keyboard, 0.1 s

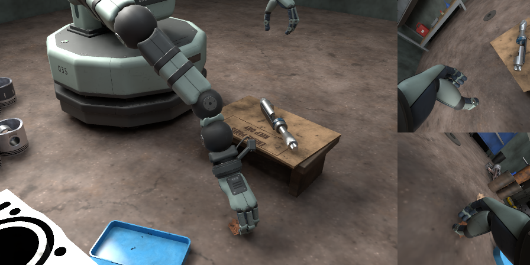R 106 609 610, 10 99 3, 38 -2 -92, 19, tips 13 24 104, 17 55 105, 3 56 105, -11 59 102. L 228 317 1080, -8 99 -6, -90 -5 43, 47, tips 13 -9 104, 17 -69 105, 3 -69 105, -10 -69 103. Camera 624, 0 53 85, 100 0 0

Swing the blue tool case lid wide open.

R> d1 r1 z3 ring 0 -1 0 L> x1
